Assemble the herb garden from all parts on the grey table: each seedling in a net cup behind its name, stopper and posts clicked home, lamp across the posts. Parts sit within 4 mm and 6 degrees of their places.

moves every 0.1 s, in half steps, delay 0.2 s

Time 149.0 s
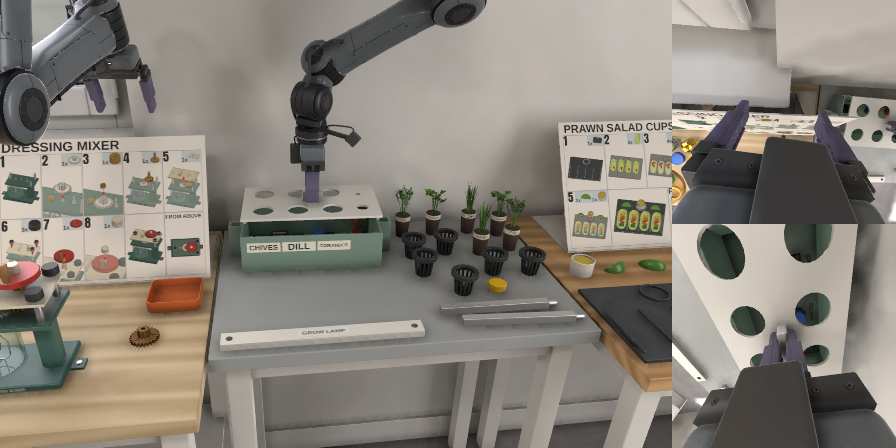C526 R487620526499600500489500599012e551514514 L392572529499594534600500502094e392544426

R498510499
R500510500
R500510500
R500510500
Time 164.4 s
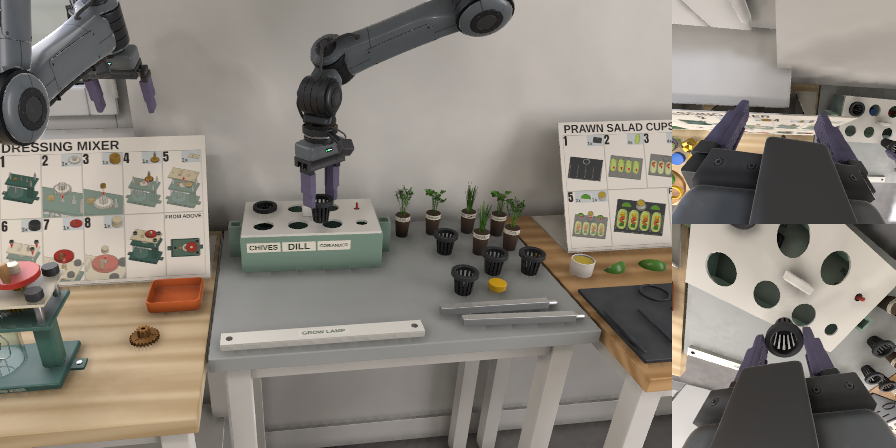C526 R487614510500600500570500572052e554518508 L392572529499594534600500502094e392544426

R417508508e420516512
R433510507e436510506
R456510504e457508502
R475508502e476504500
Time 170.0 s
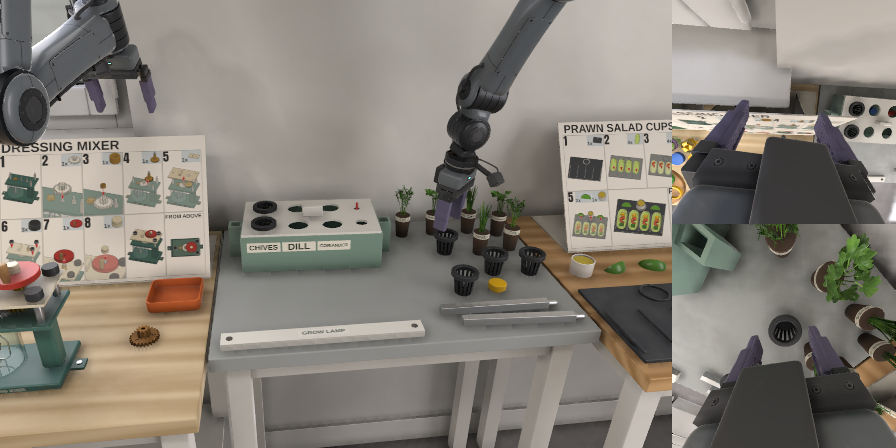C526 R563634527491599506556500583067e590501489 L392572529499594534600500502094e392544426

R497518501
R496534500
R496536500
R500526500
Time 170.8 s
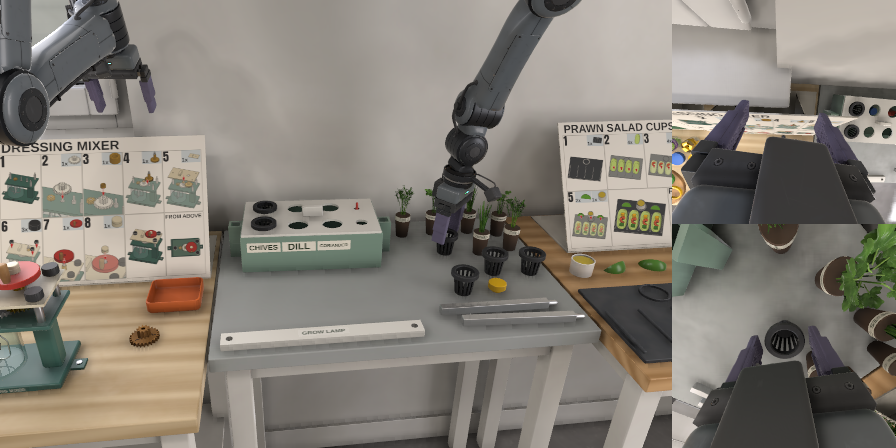C526 R563642527491599506556500583067e585506490 L392572529499594534600500502094e392544426

hold
R500500500500500500500
hold
hold
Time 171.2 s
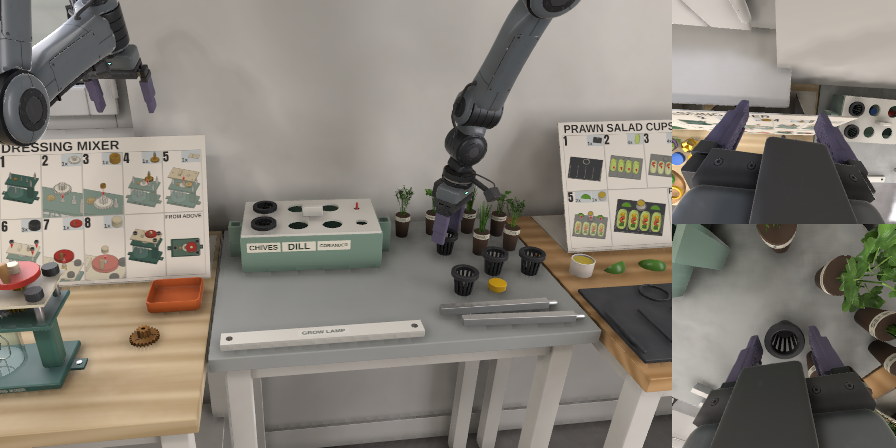C526 R563642528491599505556500583064e585506490 L392572529499594534600500502094e392544426

hold
hold
hold
R498482499
R496462500
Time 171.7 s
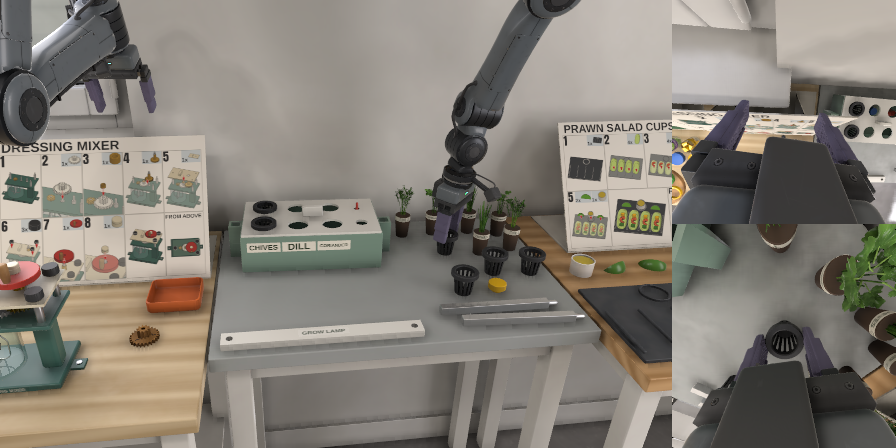C526 R563642527491599506556500583051e585506490 L392572529499594534600500502094e392544426

R489438504e530456496
R473420505500502500500e533448495
R451416506500504500500e527454495
R434424505500506500500
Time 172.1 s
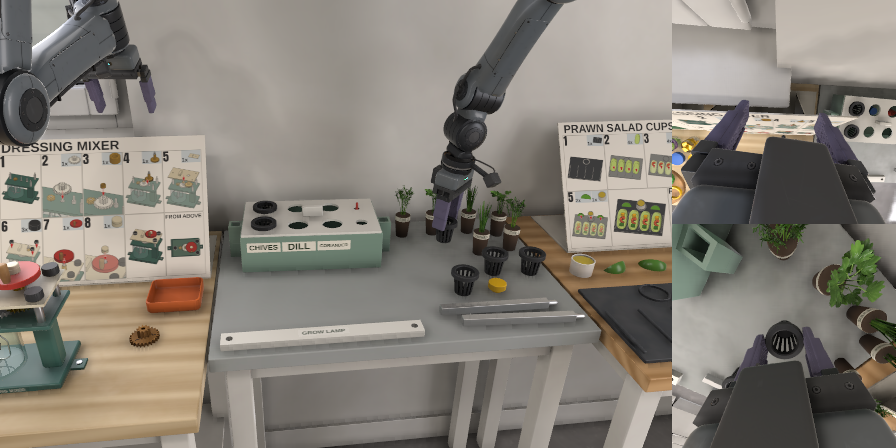C526 R560629528492599506557500582051e591498489 L392572529499594534600500502094e392544426

R417440508500506500500
R405454510500506500500
R398468511500506500500
R395478509500506500500
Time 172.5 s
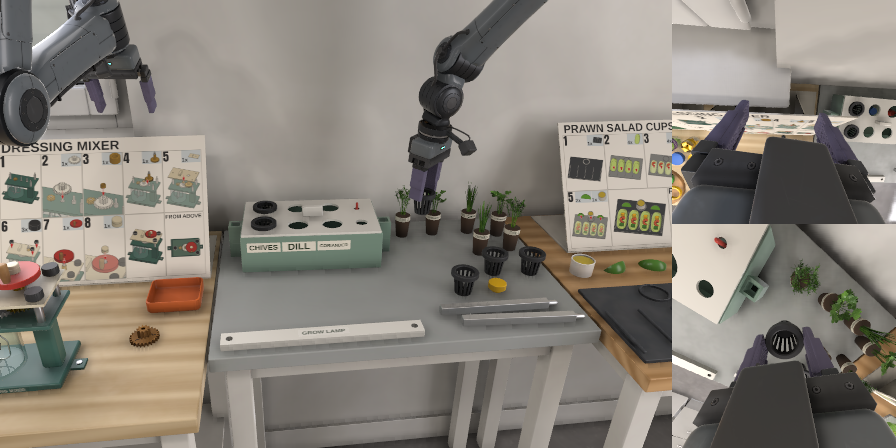C526 R543615530492599507560499580051e592494491 L392572529499594534600500502094e392544426

R395484509499506502500e453524549
R395486509499506502500
R396484512500506500500
R395486509498506499500
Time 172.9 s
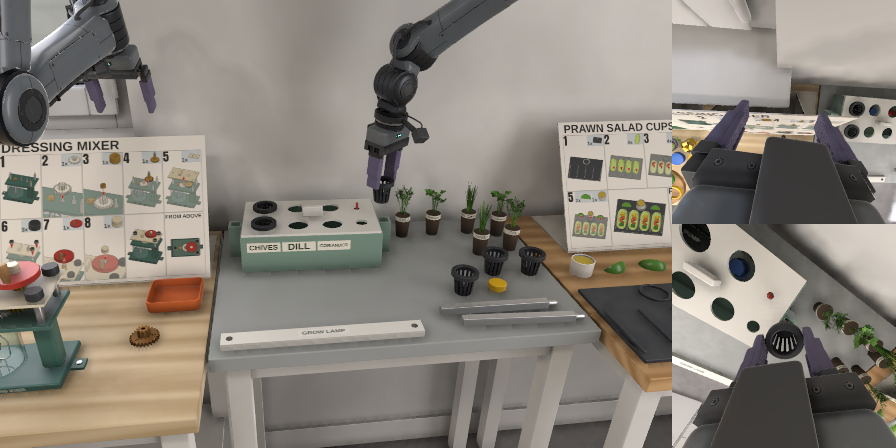C526 R519610532492599507564500577051e582500501 L392572529499594534600500502094e392544426

R394490511500506500500
R396494512500506500500e420526545
R399502509500506500500e415526541
R404512509e415528532
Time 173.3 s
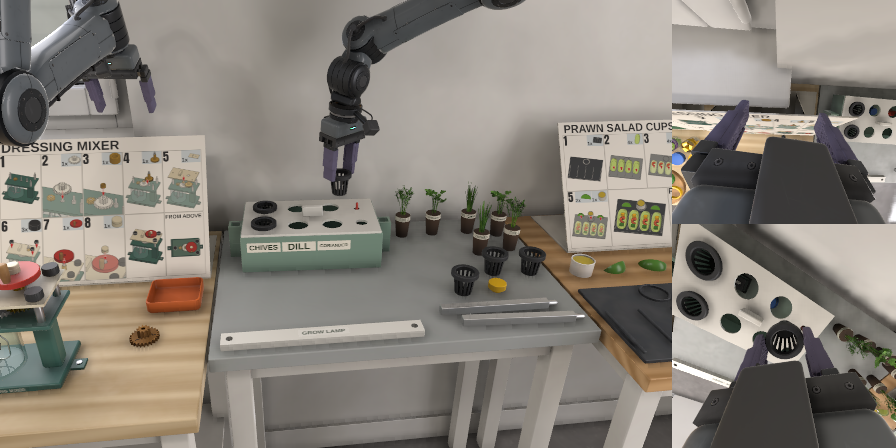C526 R496608534492599507568500574051e567506511 L392572529499594534600500502094e392544426

R425528505500502500500
R449538505
R475536502
R489526499
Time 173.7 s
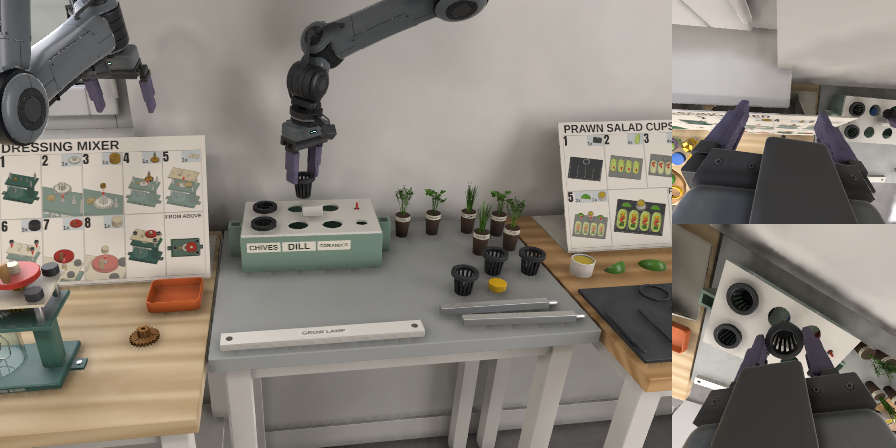C526 R479615536493599507569500572051e551512515 L392572529499594534600500502094e392544426

R497512501
hold
R500500500
hold
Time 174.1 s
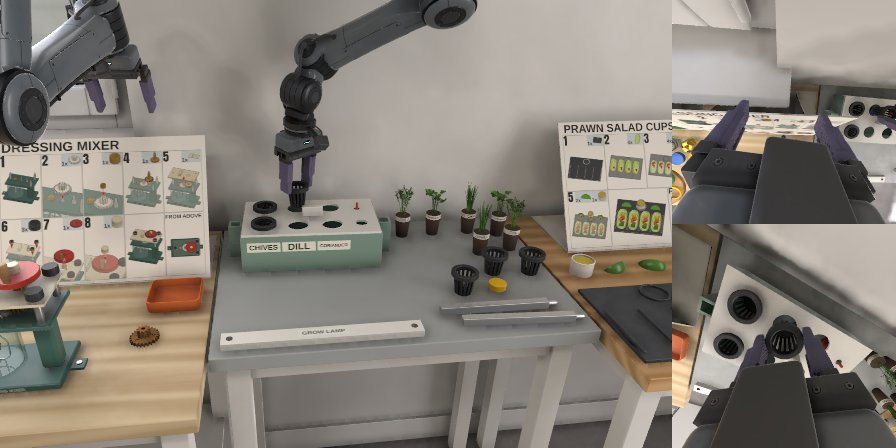C526 R478617536493599507569500572051e548514515 L392572529499594534600500502094e392544426

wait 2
R500512500
R500526500
R500534500
R500534500
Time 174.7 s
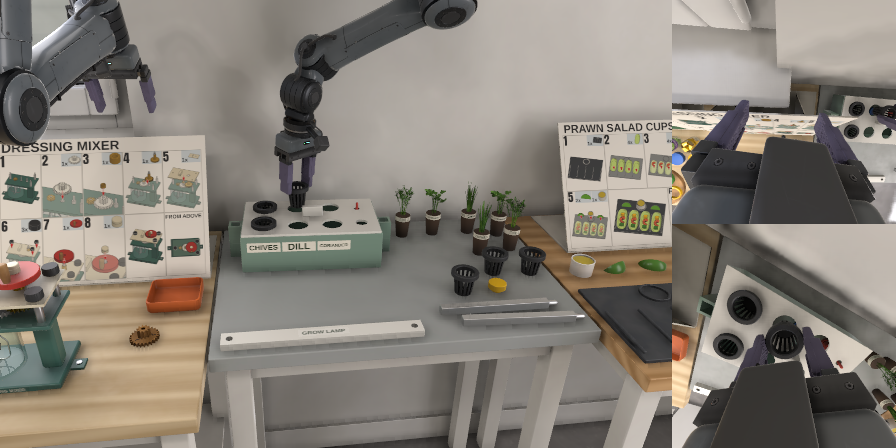C526 R478619536493599507569500572051e548515514 L392572529499594534600500502094e392544426

R500530500
R500524500
R500518500
R500514500500500500515
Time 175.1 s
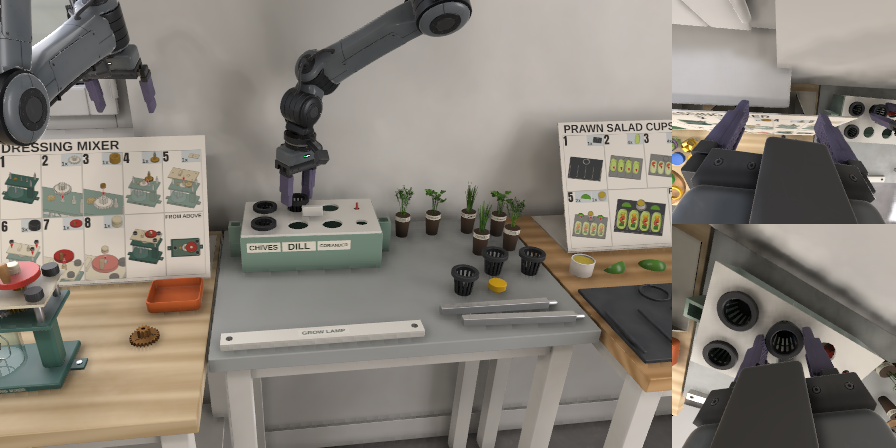C526 R478627536493599507569500572051e545518513 L392572529499594534600500502094e392544426

R500510500
hold
hold
hold
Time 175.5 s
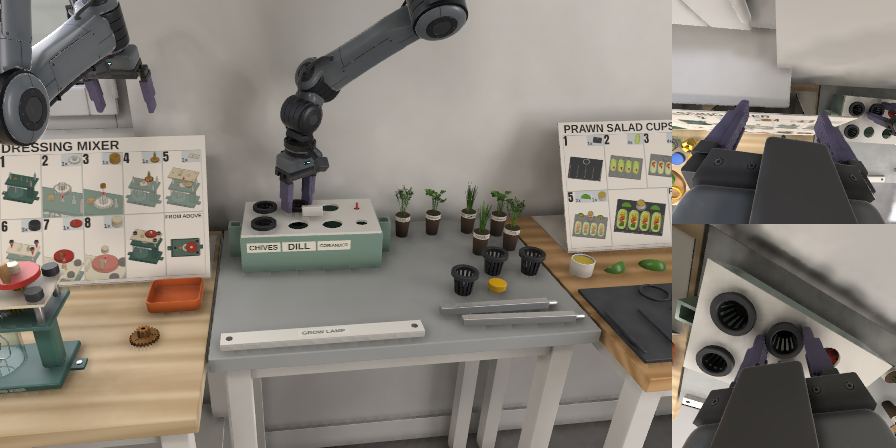C526 R478629536493599507569500572051e544519512 L392572529499594534600500502094e392544426

hold
hold
hold
R503482499
R511464494e525482507
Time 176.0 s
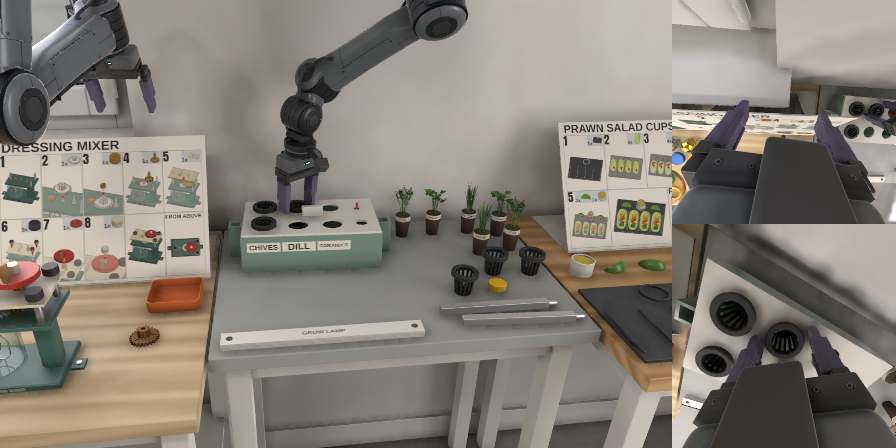C526 R478629536493599507569500572066e544519512 L392572529499594534600500502094e392544426

R534454483e549474503
R559454468e570472490
R580472455498500499500e581476478
R590492451497500497500e581480467
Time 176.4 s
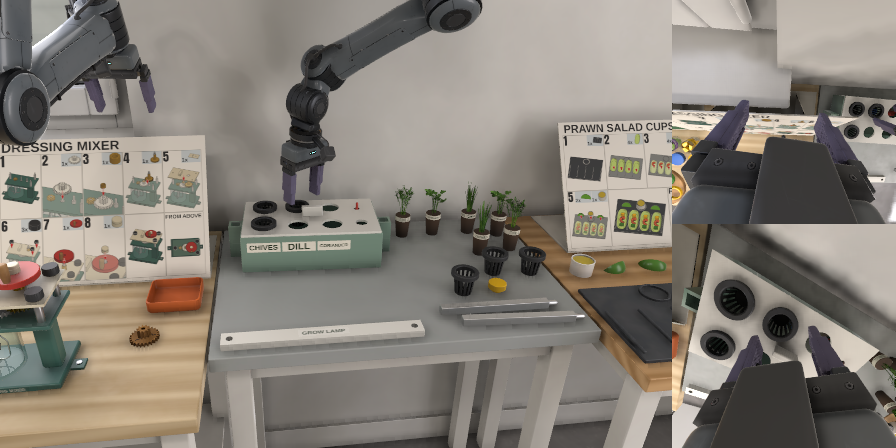C526 R485620532493599508569500572066e555514512 L392572529499594534600500502094e393543426

R594508448e576482460
R592516448496500498500e572480458
R593522446496500498500e566482456
R592522448e561480453
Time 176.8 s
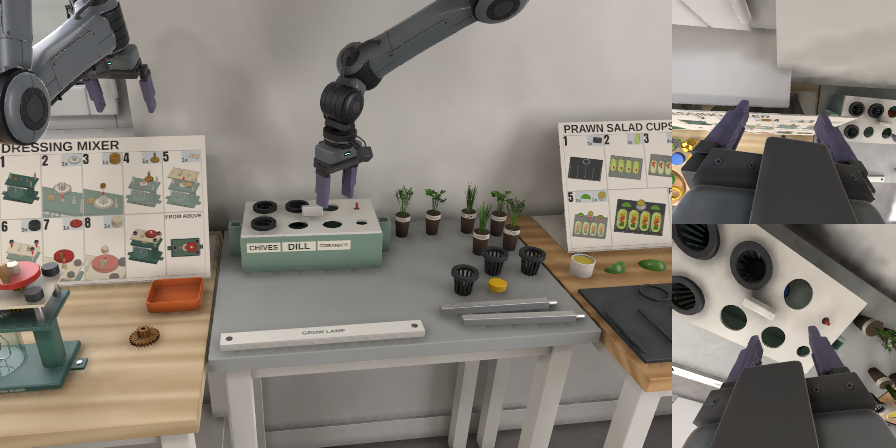C526 R505620521495600506569500572066e572509504 L392572529499594534600500502094e393544426

R592520448497500497500
R593520450
R591522449498500499500
R592522448496500498500
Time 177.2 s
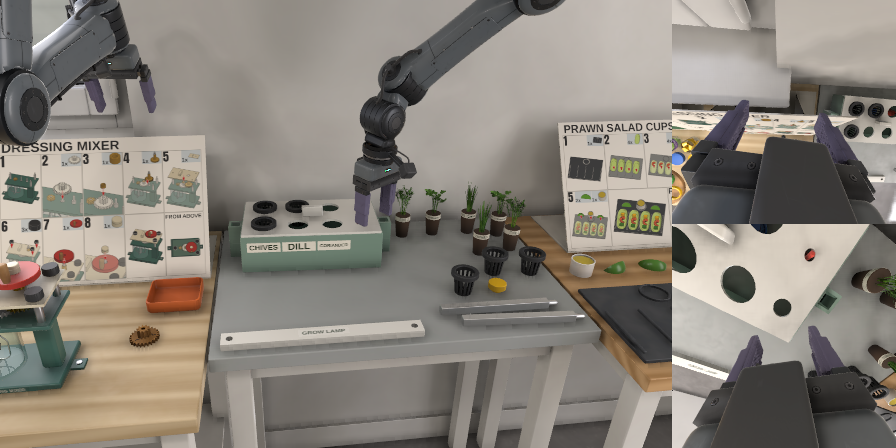C526 R526625509496600504569500572066e584505493 L392572529499594534600500502094e393544426

R591522449497500497500
R591522449e533476462
R591520449499500497500
R588518452
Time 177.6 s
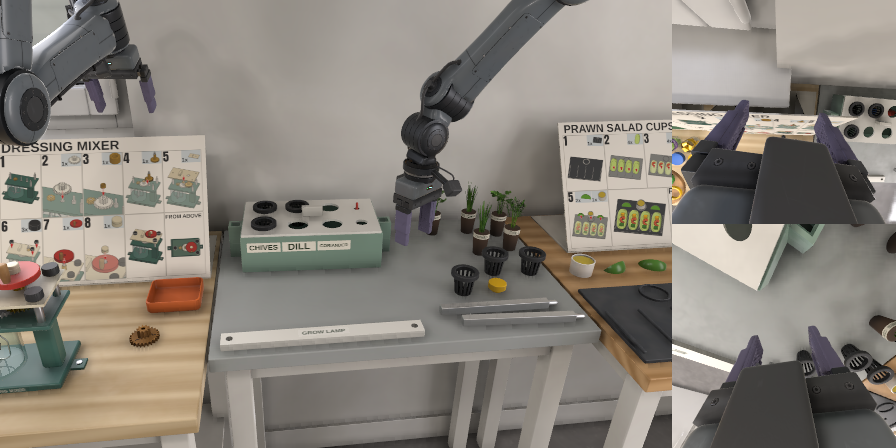C526 R546630498498600502569500572066e593500483 L392572529499594534600500502094e392544426

R575516457498500499500
R560514466498500499500
R540510479
R526506486
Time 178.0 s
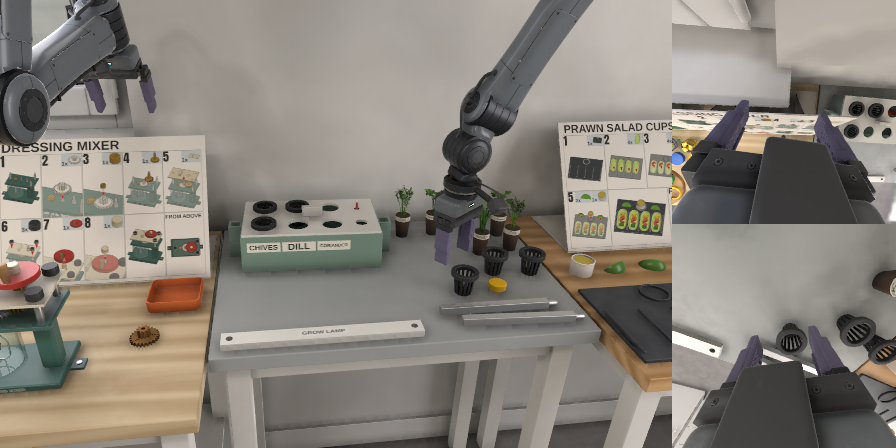C526 R562633488499600501569500572066e597496476 L392572529499594534600500502094e392544426

R512502492
hold
hold
hold
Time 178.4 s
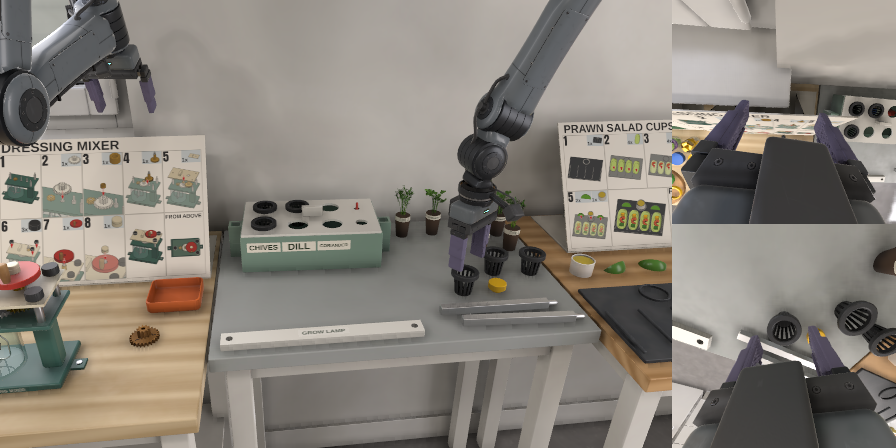C526 R566634486499600501569500572066e598495475 L392572529499594534600500502094e392544426

R500518500499500497500
R499536502
R497536501498500499500
R498526499
R500514500
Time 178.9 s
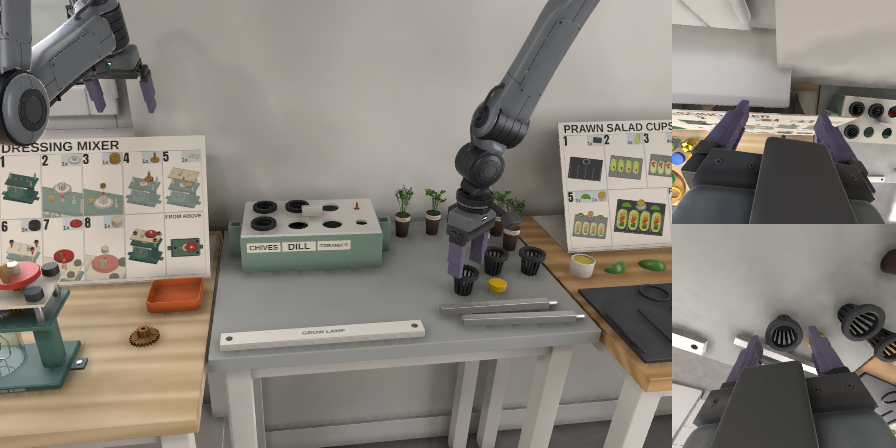C526 R566640486500600500569500572066e595500477 L392572529499594534600500502094e392544426

hold
hold
R502500501500500500482
hold
hold
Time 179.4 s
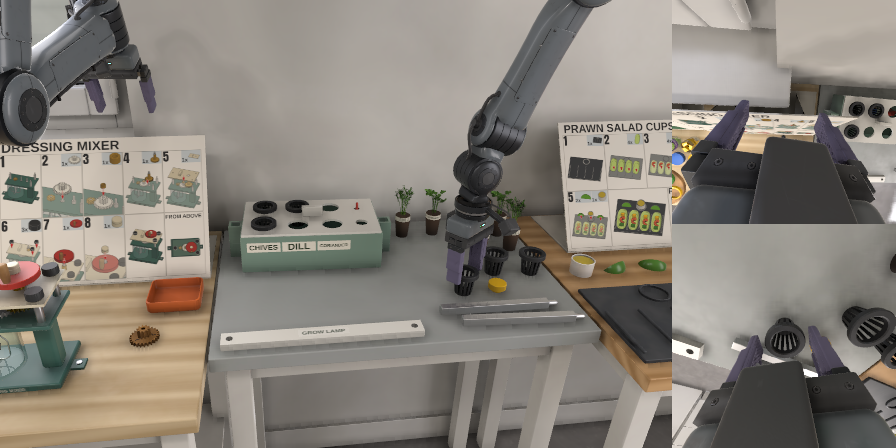C526 R566642486500600500569500572066e594502477 L392572529499594534600500502094e392544426

hold
hold
hold
hold
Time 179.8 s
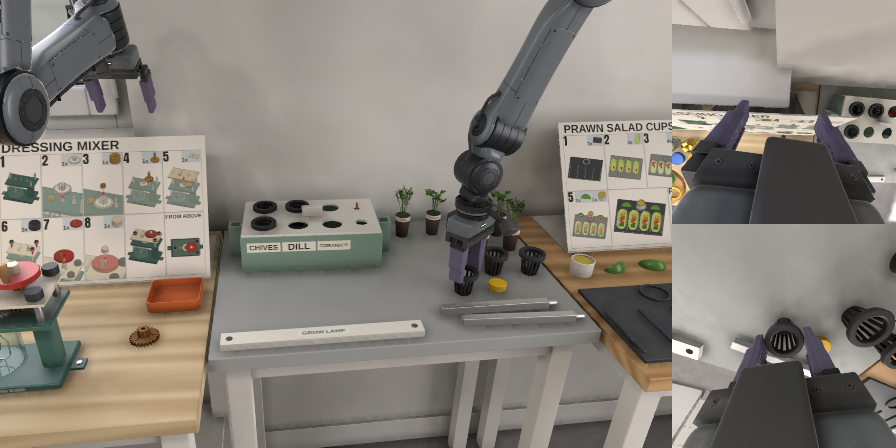C526 R566642487500600500569500572052e594502477 L392572529499594534600500502094e392544426

hold
R498484499e505486502
R493462501e514470502
R483440508e523460493
R466428511500502500500e523458488
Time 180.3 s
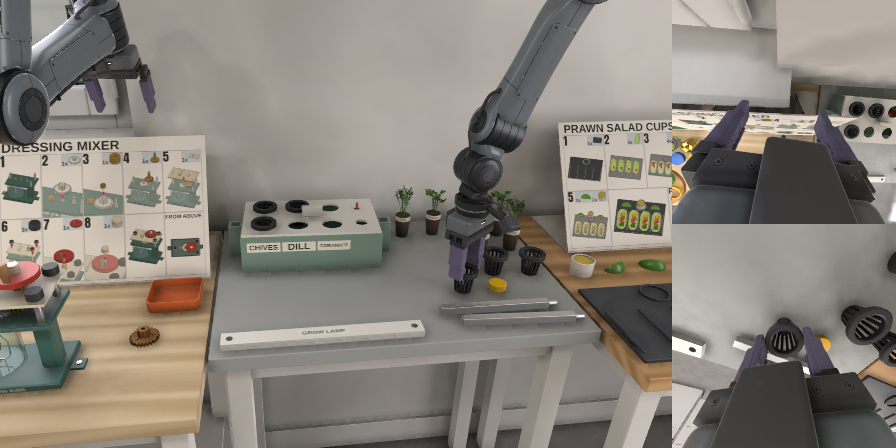C526 R565638487500600500569500572052e596498477 L392572529499594534600500502094e392544426

R443430518500504500500e513468500
R424440527500506500500
R410456529500506500500
R404468531500506500500
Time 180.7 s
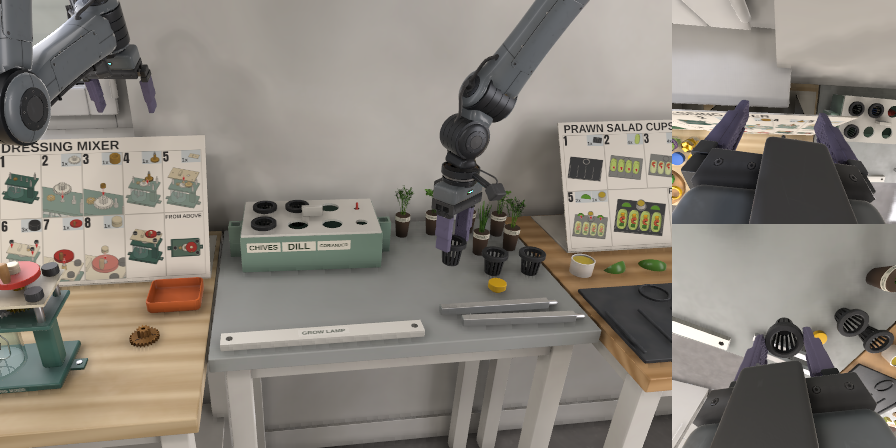C526 R554623491501600500571499570052e599492477 L392572529499594534600500502094e393544426

R402476532500506500500
R402482532500506500500e455538556
R402486532500506500500e446540561
R401486534500506500500e440542558
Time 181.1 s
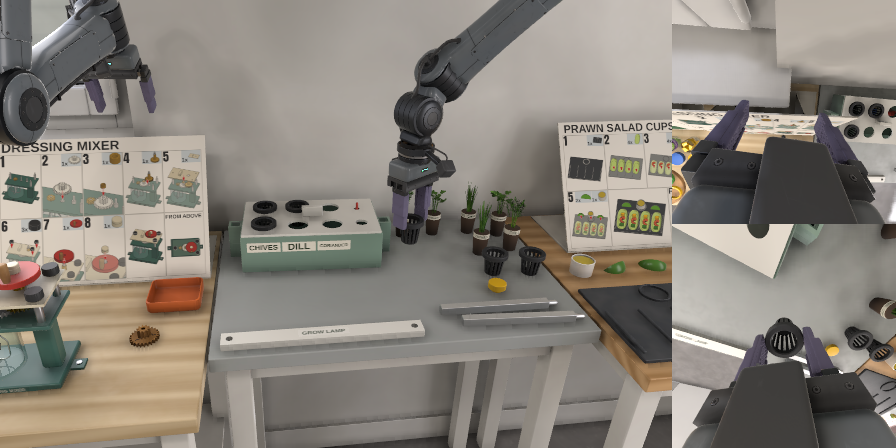C526 R533617497500600500575499567052e591499487 L392572529499594534600500502094e392544426

R400488531499508502500e433542555
R402488532500508500500e427538554
R401488534500506500500e420536554
R401490534500504500500
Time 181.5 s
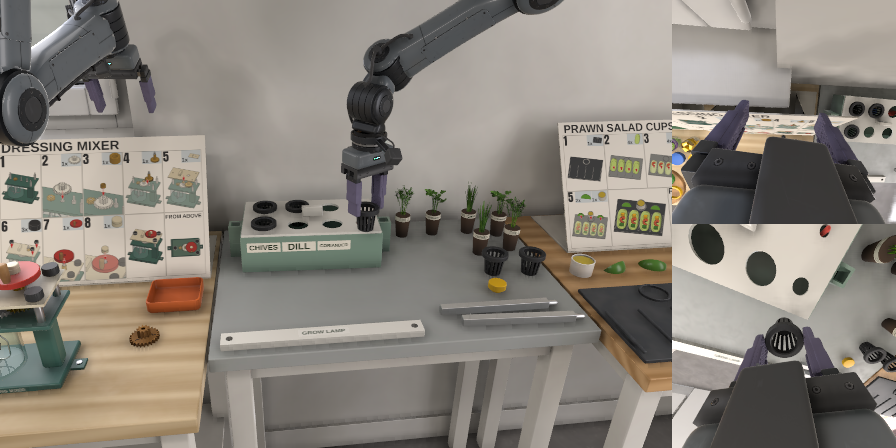C526 R511614505500600501578500562052e577508499 L392572529499594534600500502094e392544426

R403494530500504500500
R408498528500504500500
R423508524500504500500
R441516519
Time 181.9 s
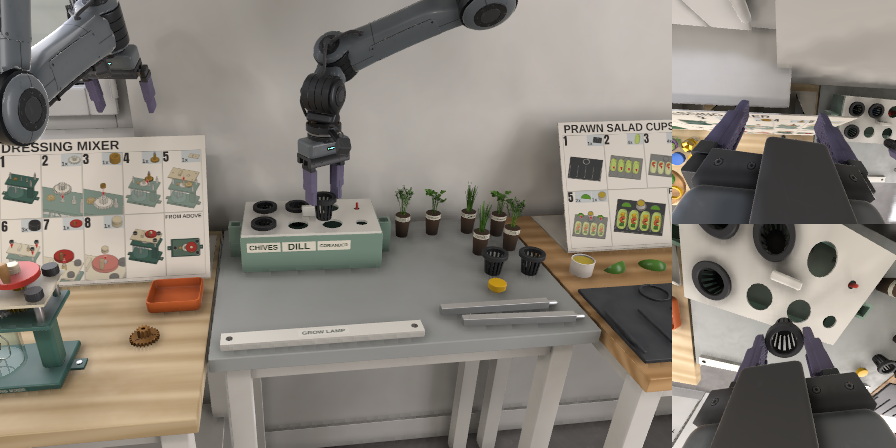C526 R489613512500600500580500560052e559515509 L392572529499594534600500502094e392544426

R465520510
R484520506e480504504
R497514503
hold
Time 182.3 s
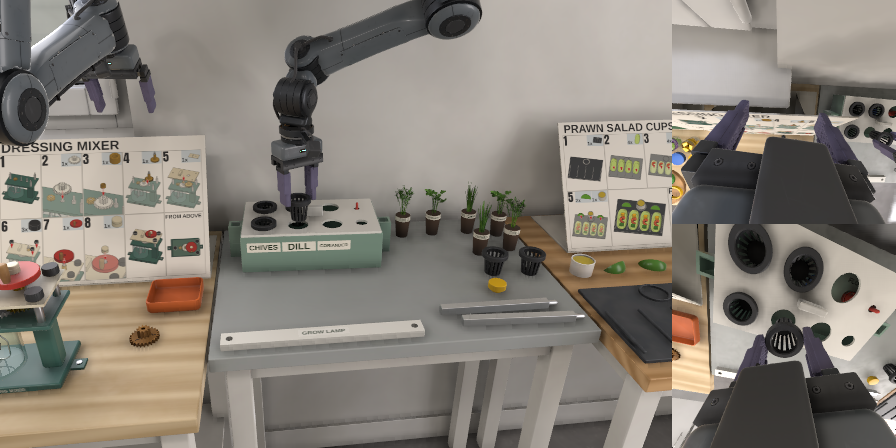C526 R480617515500600500581500559052e549518511 L392572529499594534600500502094e392544426

hold
hold
R501512498
R501526498
R501532498
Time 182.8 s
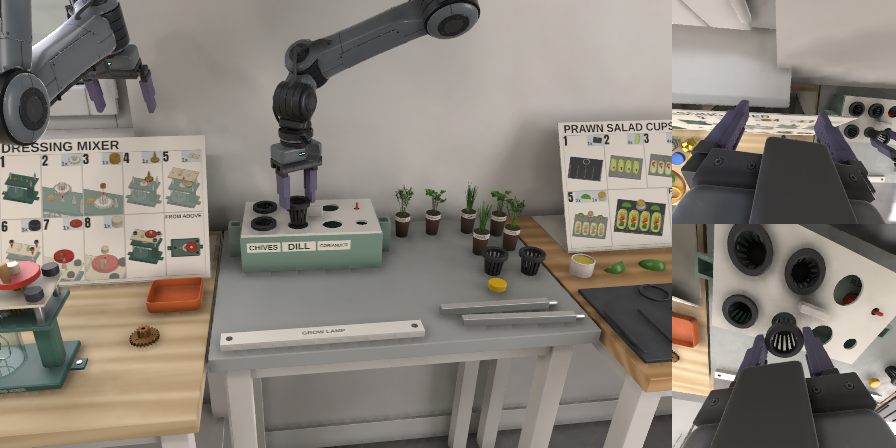C526 R480618515500600501581500559052e549518511 L392572529499594534600500502094e392544426

R500532500
R500530500
R500526500
R500520500
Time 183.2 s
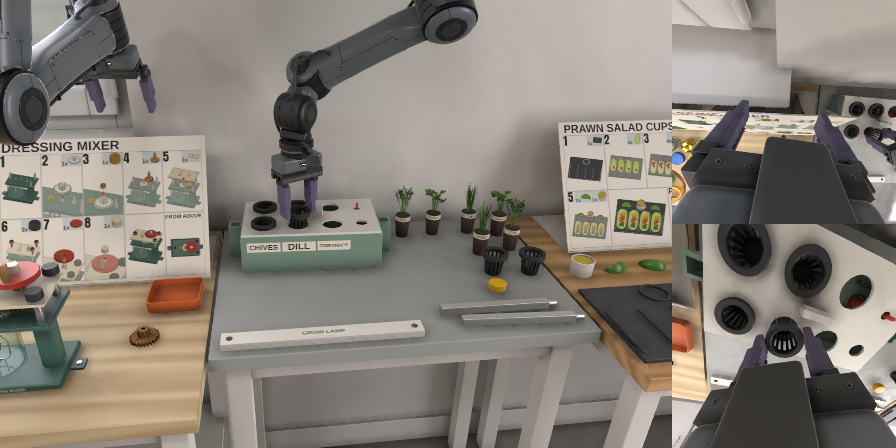C526 R481625515500600500581500559052e547521509 L392572529499594534600500502094e392544426

R499514502500500500514
R500508500
hold
R500500500
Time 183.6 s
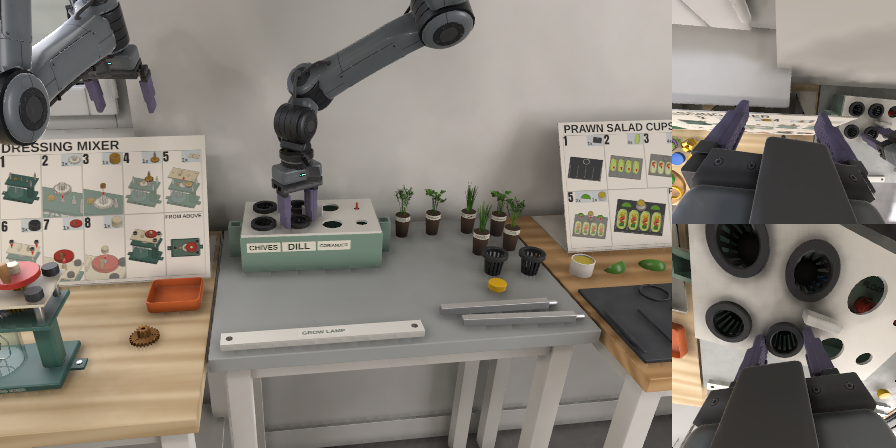C526 R481629515500600500581500559052e546522508 L392572529499594534600500502094e392544426

hold
hold
R509484500
R521468498
R552468497e555474501
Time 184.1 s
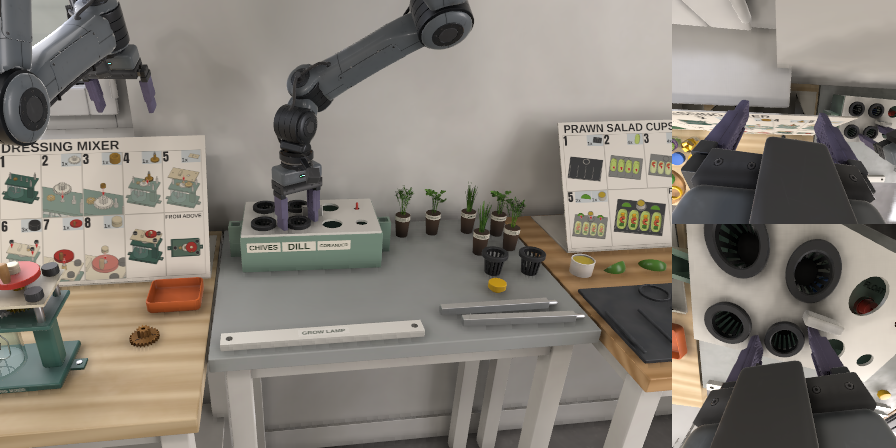C526 R481629515500600500581500559066e547521508 L392572529499594534600500502094e392544426

R581476495499500502500e578466492
R603488492501498503500e594462477
R607500492e592464467
R605510491502498501500e584464461
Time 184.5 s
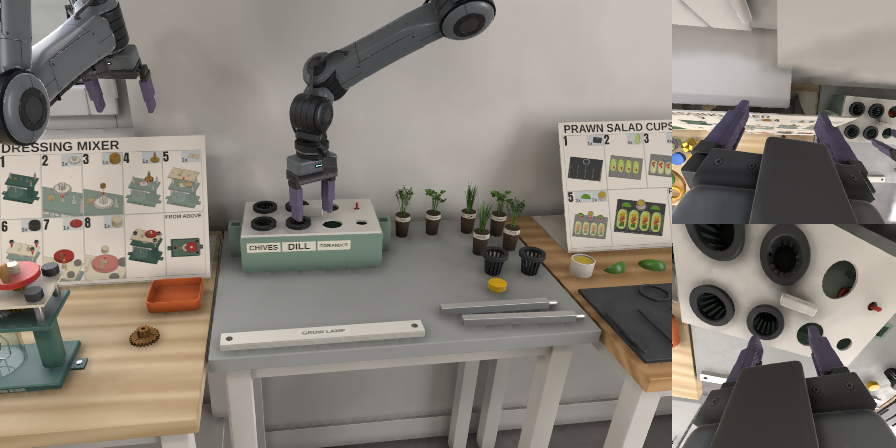C526 R494622514499600501581500559066e563514506 L392572529499594534600500502094e393544426

R605514491503496503500e576464458
R608516490e571462455
R607516492503498503500e564462457
R606514494504498502500
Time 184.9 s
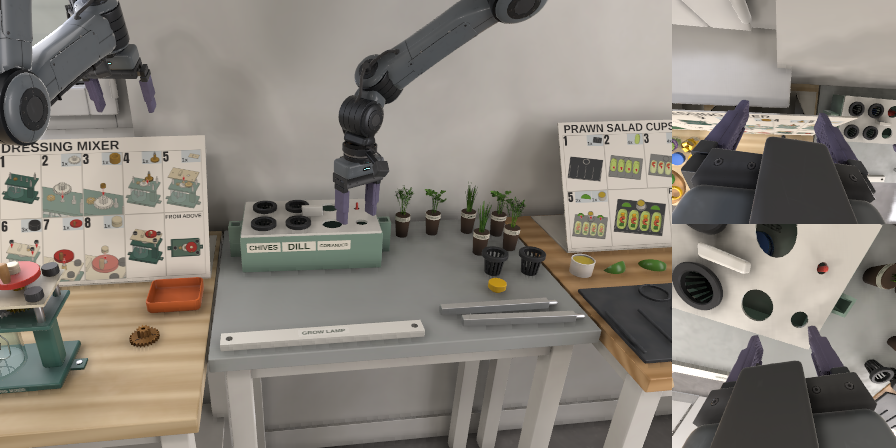C526 R518625512498600502579500561066e580507497 L392572529499594534600500502094e393544426

R606514494504496502500
R607516492
R607516492503498503500
R605514491503498503500
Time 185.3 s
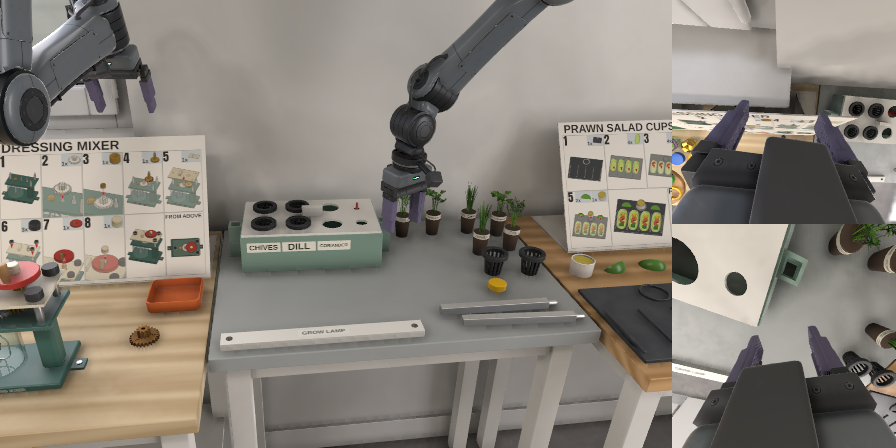C526 R541628510496600504578500563066e591499487 L392572529499594534600500502094e393544426

R607514492504498502500e523476473
R604516493504498502500
R602514494504498502500
R587512492502498501500
